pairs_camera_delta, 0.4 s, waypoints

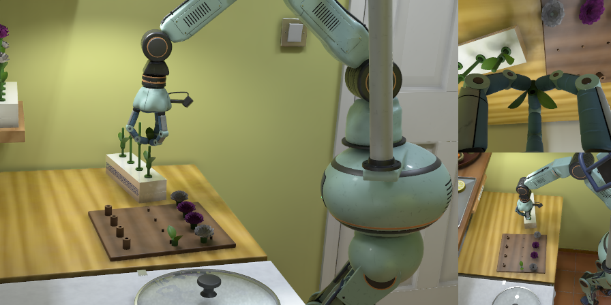R -201 -20 1731, -9 96 26, -29 23 -93, 8, tips 0 -14 132, 9 5 132, -10 6 131. Base. Camera 661, 6 -96 -29

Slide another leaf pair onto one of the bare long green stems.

position x=-54 y=-95 z=+118 rotation rx=+1.1 ry=-14.5 rz=-2.3 grip=-8 thumb thumb_x=+0 thumb_y=+9 thumb_z=-7 index index_x=-13 index_y=-7 index_z=-11 middle middle_x=+12 middle_y=-7 middle_z=-11 | base forward=+0 left=+0 turn_left=+0.0
